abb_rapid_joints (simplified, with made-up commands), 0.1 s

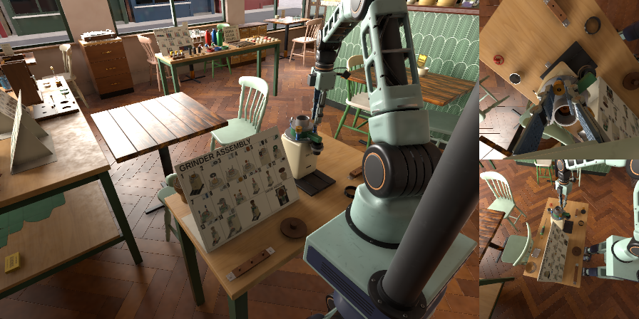R joints 30 34 -6 86 5 60 82, 486 -308 268, 0 1 -100, -87 49 1, 23. Torso joints 421. Base. Camera -136 486 734, 68 -46 -57, -58 -82 -3
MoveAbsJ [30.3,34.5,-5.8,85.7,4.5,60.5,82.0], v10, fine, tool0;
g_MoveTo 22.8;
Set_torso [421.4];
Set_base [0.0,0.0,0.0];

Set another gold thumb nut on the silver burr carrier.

MoveAbsJ [26.5,34.5,-11.5,86.3,8.3,60.2,102.6], v300, fine, tool0;
g_MoveTo 13.5;
Set_base [-0.1,0.1,0.0];
